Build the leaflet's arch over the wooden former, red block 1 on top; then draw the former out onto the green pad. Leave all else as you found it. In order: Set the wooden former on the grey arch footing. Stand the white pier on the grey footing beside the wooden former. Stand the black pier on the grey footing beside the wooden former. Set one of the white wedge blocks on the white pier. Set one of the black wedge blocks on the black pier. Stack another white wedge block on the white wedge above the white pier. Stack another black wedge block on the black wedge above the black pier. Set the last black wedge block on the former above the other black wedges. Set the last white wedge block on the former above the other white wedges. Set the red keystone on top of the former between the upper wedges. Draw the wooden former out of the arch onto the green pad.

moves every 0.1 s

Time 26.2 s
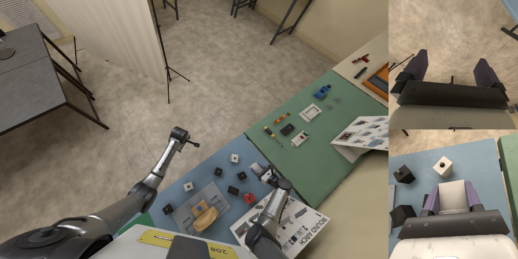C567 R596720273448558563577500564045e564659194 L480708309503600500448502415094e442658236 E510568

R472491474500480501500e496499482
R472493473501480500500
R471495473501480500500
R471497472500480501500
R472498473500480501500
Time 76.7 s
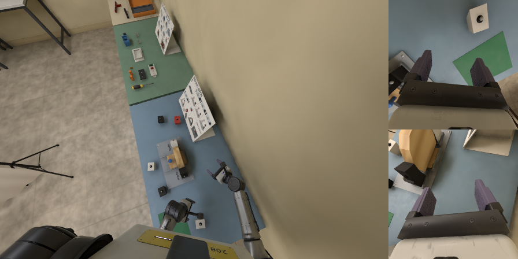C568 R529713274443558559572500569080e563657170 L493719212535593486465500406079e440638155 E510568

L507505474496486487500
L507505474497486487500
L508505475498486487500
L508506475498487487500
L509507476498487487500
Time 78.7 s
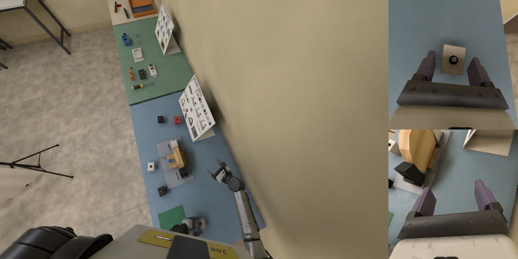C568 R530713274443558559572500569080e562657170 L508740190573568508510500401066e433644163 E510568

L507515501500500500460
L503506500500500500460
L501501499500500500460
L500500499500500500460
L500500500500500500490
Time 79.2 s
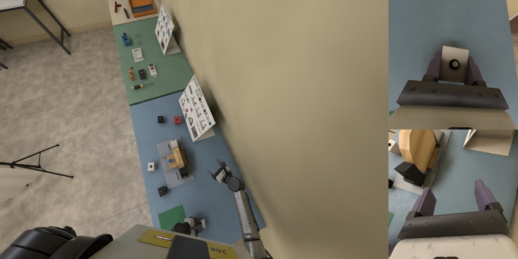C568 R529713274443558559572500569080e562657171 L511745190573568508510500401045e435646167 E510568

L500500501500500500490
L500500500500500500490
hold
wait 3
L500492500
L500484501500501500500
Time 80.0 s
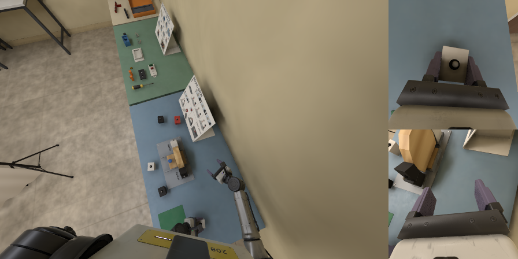C568 R530713274443558559572500569080e562657170 L511743190573568507510500401044e434646166 E510568

L499479502500506501500
L499478505500512502500
L498480509500516502500
L496483512500518502500
L494486514501518503500
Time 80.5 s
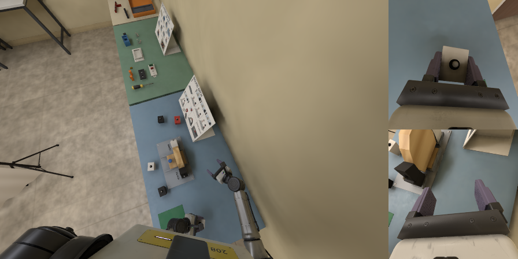C568 R529713274443558559572500569080e562657171 L509733194570571490486500401044e433642161 E510568

L495487515501518503500
L495488515501518502500
L494488516501518502500
L494489516501518503500
L494490516501517503500
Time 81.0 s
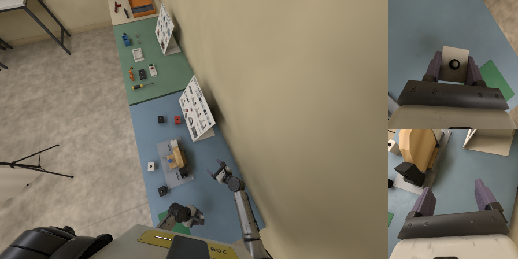C568 R529713274443558559572500569080e563657171 L506727202559575470455500411044e429647169 E510568

L495491516501516502500
L494491514501515501500
L496493512500512501500
L497496508500508501500
L499498504
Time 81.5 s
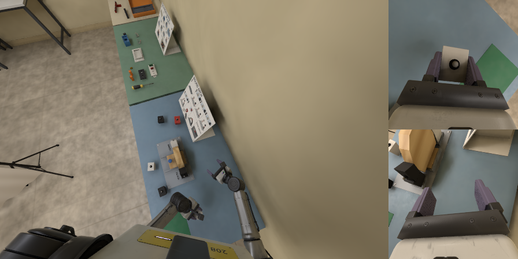C568 R530713274443558559572500569080e562657170 L504723208550576459437500422044e426652178 E510568

L499499501500501500500
hold
hold
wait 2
B503502495
B511506482
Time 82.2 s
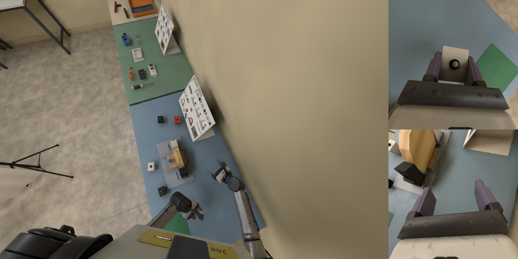C568 R530713273444558559572500569080e562657171 L504723208550576459436500423044e426652179 E510568

B521512463
B530518447
B534522439
B533524439
B528522446
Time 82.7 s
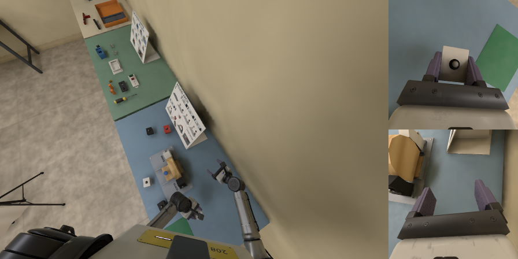C568 R531712271444557560573500568080e562656167 L504722206549576458435500424044e426651177 E510568

B520517460
B510509479
hold
hold
hold
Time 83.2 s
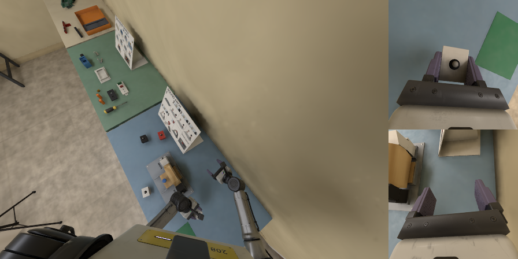C568 R531712273443558559572500569080e564656170 L505722208550576459437500422044e427651178 E510568

hold
hold
hold
L497493503
L495485507502502499500
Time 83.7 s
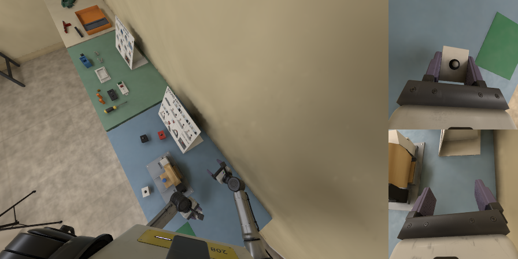C568 R530712273443558559572500569080e564656170 L505721209550576459437500422044e427651178 E510568

L493481509505507497500
L492480510508512496500
L492481510510514495500
L493482509510515495500
L494484508510515495500
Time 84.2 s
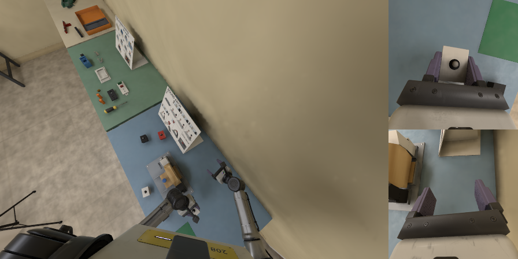C568 R530712273443557559572500569080e564656170 L501712213548578460425513435044e419651181 E510568

L493484509510515495500
L492485510510515495500
L492485511510516495500
L492486512510516495500
L491487512510515496500
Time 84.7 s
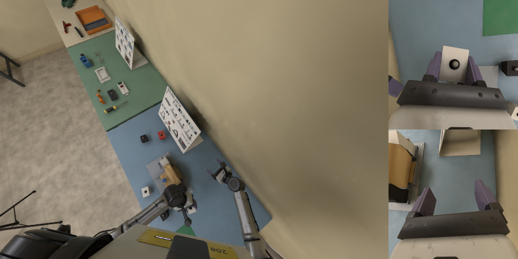C568 R530712273443558559572500569080e564656170 L497704219544582463412532466044e411652189 E510568

L490488513509515496500
L490489513509516496500
L490490514509516496500
L489490514509516496500
L489492515509516496500
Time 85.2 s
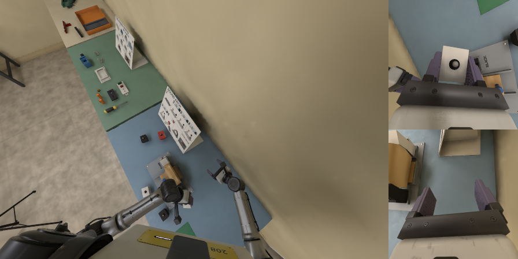C568 R530712273443558559572500569080e564656170 L491698226539585465409541498044e403652200 E510568

L489493516509516496500
L488494516509516496500
L488494515509516496500
L488495516508516497500
L488496516508516497500
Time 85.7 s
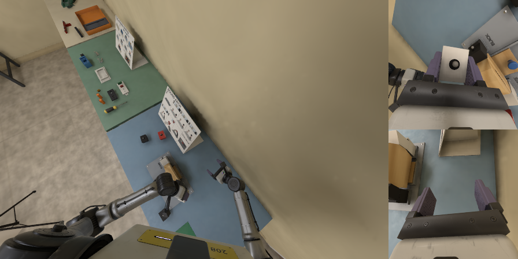C568 R530712273443557559572500569080e564656170 L486695233536588468415545528044e396650212 E510568

L488497517508517497500
L487498516508517497500
L488499516508517497500
L488499517508517497500
L487500517508517497500
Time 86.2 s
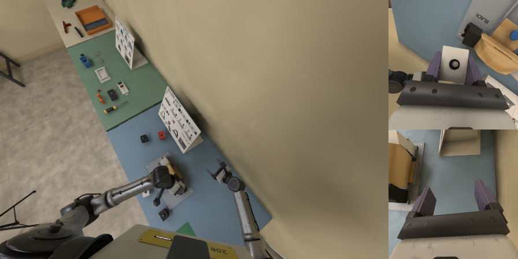C568 R530712273443558559572500569080e564656170 L479694243531591471433542561044e390647223 E510568

L487500517508517497500
L487500517508516498500
L488500516507517498500
L488501516507517498500
L488501517507517498500
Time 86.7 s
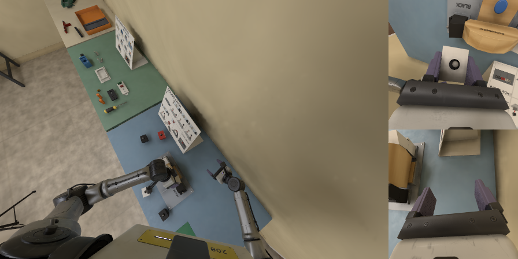C568 R530712273443558559572500569080e564656170 L472694252527593475458535584044e385642232 E510568

L488501517507517498500
L487501516507518499500
L487502516507518499500
L488502516506517499500
L488502517506517499500
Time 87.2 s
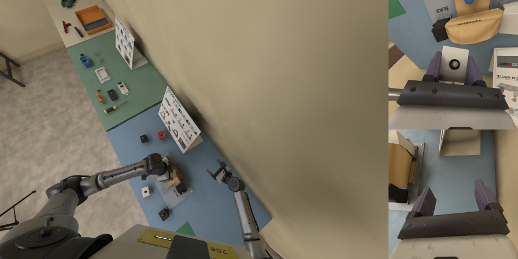C568 R530712273443558559572500569080e564656170 L466695260522595479488524596044e381637240 E510568

L488503517506518499500
L487504516506518499500
L488504516506518499500
L487504517506518500500
L488505516506518500500
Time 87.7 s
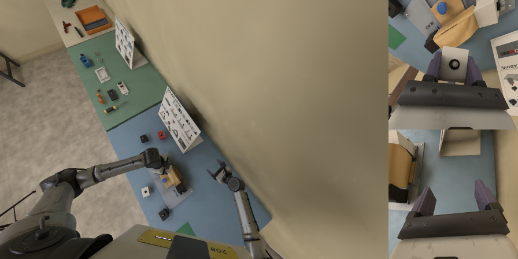C568 R530712273443558559572500569080e564656170 L459697269517597483521513597044e378632246 E510568

L489506516505518500500
L488508515505518500500
L489509515505518500500
L489511514505518501500
L491512513505518501500
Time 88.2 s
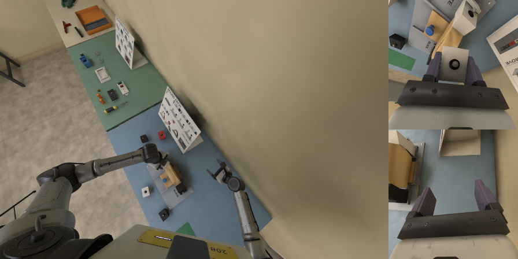C568 R530712273443558559572500569080e564656170 L454700276512598487549506587044e377629251 E510568

L492513512505518501500
L492516509504518501500
L494518507504518501500
L497519505504517501500
L499519502503515501500
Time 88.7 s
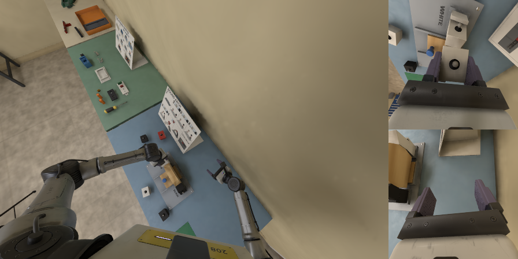C568 R530712273443558559572500569080e564656170 L450710281506600492576500565044e380629254 E510568

L500516499502509501500
L500512499501504501500
L500506498
L500502500
hold
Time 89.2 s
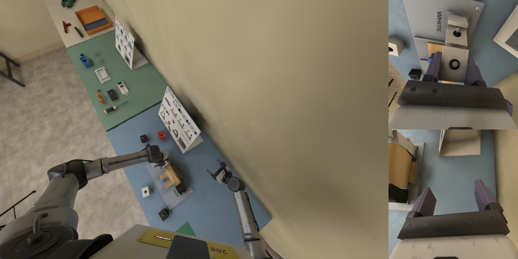C568 R530712273443558559572500569080e564656170 L450715281504600493582500558044e382631254 E510568

hold
L502503499
L504507499501500500500
L504510498
L503510497
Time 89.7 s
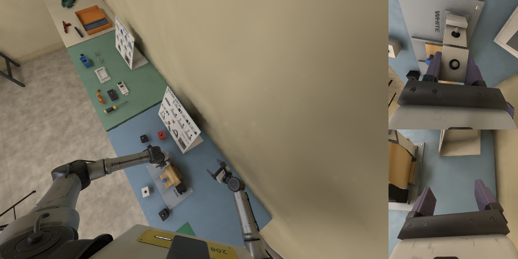C568 R530712273443558559572500569080e564656170 L451718281504600494582500558044e383633254 E510568

L501508498
L500505499500500499517
hold
hold
hold
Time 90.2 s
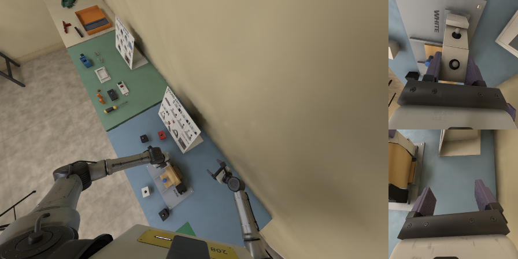C568 R530712273443558559572500569080e564656170 L451720280505600494582499558044e384634253 E510568

hold
L500500500
hold
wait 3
L500492500500500500518
L499483501
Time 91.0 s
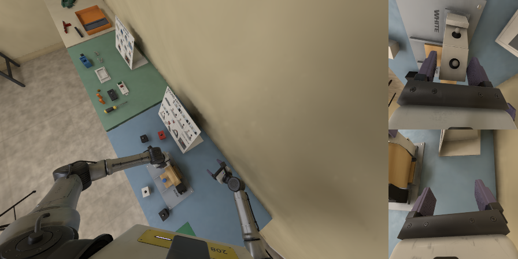C568 R530712273443558559572500569080e564656170 L452719280505600494582499558061e384633253 E510568

L497471503501500501500
L494465506503500502500
L485470513507501505500
L476482521512503509500
L470496525514504510500
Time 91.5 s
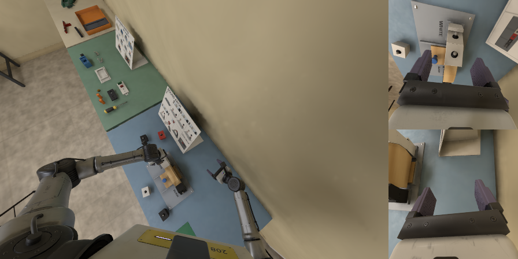C568 R530712273443557559572500569080e564656170 L445705285498600504583499556079e377626255 E510568

L469505525515504510500
L469510525515503510500
L470512525515503510500
L471515525516503509500
L471516524516504509500
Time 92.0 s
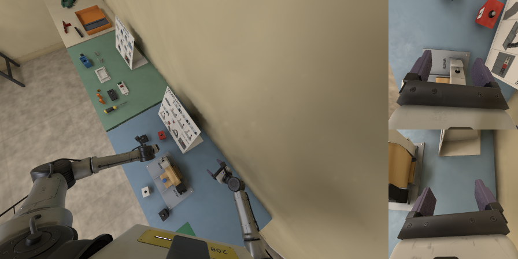C568 R530712273443558559572500569080e564656170 L429710299482593532586500551079e375625254 E510568

L472516523516504509500
L473516523516503509500
L473517523516503508500
L474517523516504508500
L475518524516504508500
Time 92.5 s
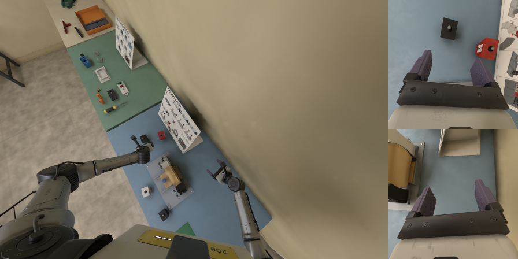C568 R530712273443558559572500569080e564656170 L415719311471576558589500545079e377629251 E510568

L477519523516503507500
L481519521515503506500
L485519517512502505500
L490515512507501503500
L495510507503500501500
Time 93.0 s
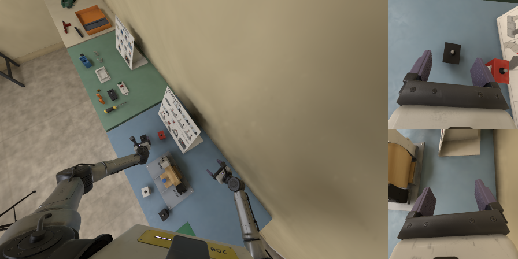C568 R530712273443558559572500569080e564656170 L405728321467558574591500541079e386636251 E510568

L498505504501500501500
hold
hold
hold
L497513507500500500485
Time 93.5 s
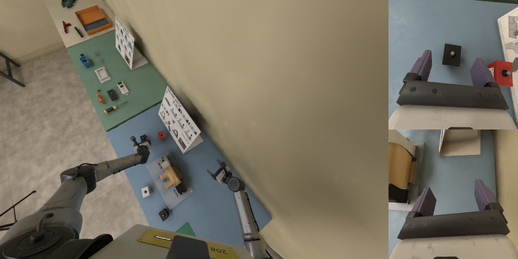C568 R530712273443558559572500569080e564656170 L405729322466557575591500541079e387637251 E510568

L494526514
L494532518
L494529516
L495522512
L497514507500500499460
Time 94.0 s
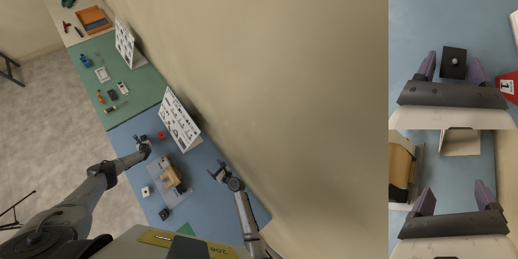C568 R530712273443558559572500569080e564656170 L402743330467557575591500541064e406645256 E510568

L499506503500500500460
L499501500500500500460
L500499500500499500460
L499499500500499500490
L501500500500500500490
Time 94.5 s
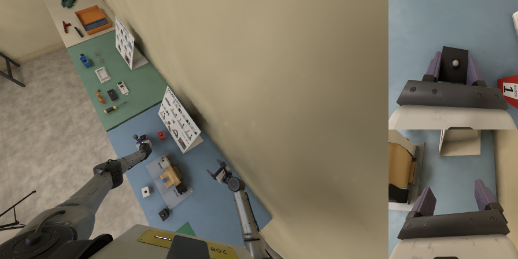C568 R530712273443558559572500569080e564656170 L401744330466557575591500541045e410646257 E510568

L500500500500501500490
hold
hold
hold
L500492500
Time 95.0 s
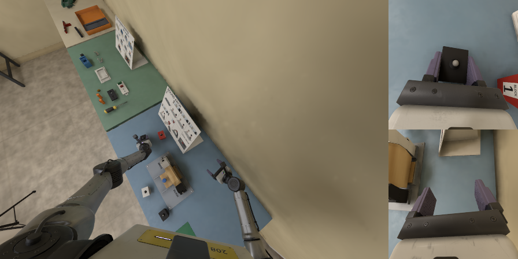C568 R530712273443558559572500569080e564656170 L402744330467557575591499541044e410646257 E510568

L501482499500499499500
L504471496500497496500
L511466492501495492500
L515468490501492488500
L516474489501490485500
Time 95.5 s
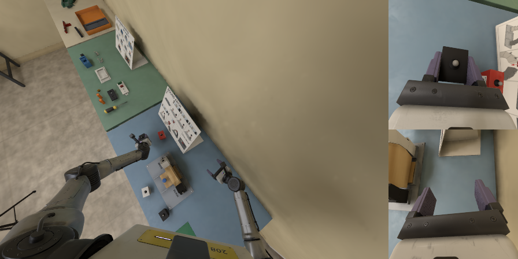C568 R530712273443558559572500569080e564656170 L406729327468561572586487549044e390639252 E510568

L517477489502489484500
L517479489502489484500e484491494
L517480488501488485500
L516480489501488485500
L517481488500488485500
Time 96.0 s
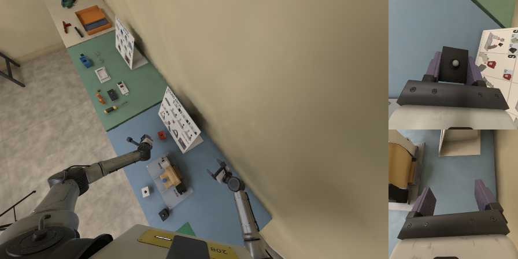C568 R530712273443558559572500569080e564656170 L415718321472568567567464565044e382634248 E510568

L517481488500487485500
L518481488500487486500
L518481488500487486500
L518482487500486487500
L518482487500486487500
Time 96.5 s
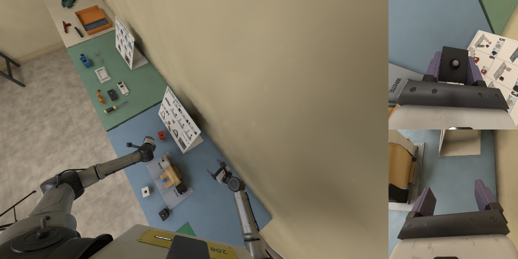C568 R530712273443558559572500569080e564656170 L423709315474575561542451577044e379633244 E510568

L520483486500486487500
L520484486499485487500
L521485485499485487500
L521486485499485488500
L521488484499485488500
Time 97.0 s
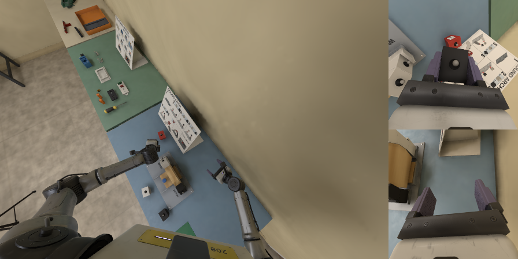C568 R530712273443558559572500569080e564656170 L435700306477582553504447584044e380636240 E510568

L522489484499485488500
L522489484498484489500
L522490483498484489500
L523492483498484490500
L523493482498484490500e516513491
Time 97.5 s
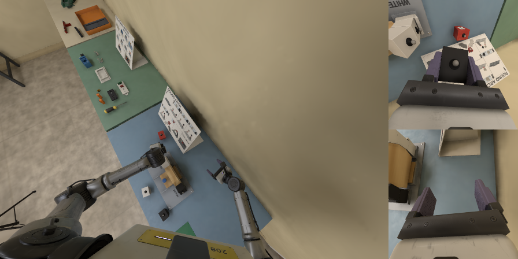C568 R530712273443558559572500569080e564656170 L447695297480588544469452582044e386643234 E510568

L524494483498484490500
L523496482498483490500
L523497481497483491500
L524498481497483491500
L524499482498483491500
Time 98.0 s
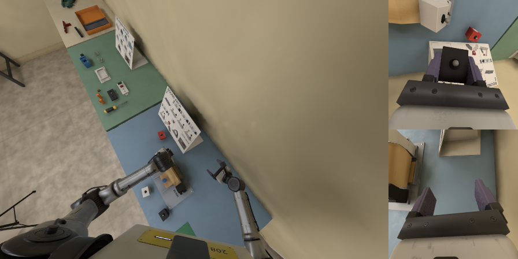C568 R530712273443558559572500569080e564656170 L459693287484593534438464569044e397650228 E510568

L524500481498483492500
L523500481497483492500
L523500481497483492500
L523501480497482493500
L522501479496482493500
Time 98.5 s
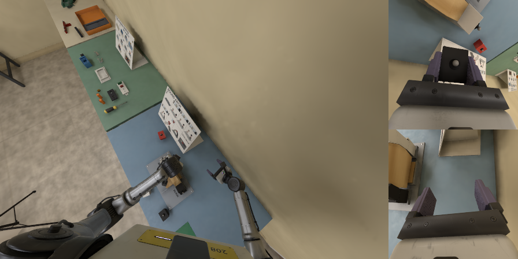C568 R530712273443558559572500569080e564656170 L472694277488596525415477547044e410656218 E510568

L522500479496482493500
L521500479497483494500
L520500477497482494500
L518500476496482494500
L515500474496482494500
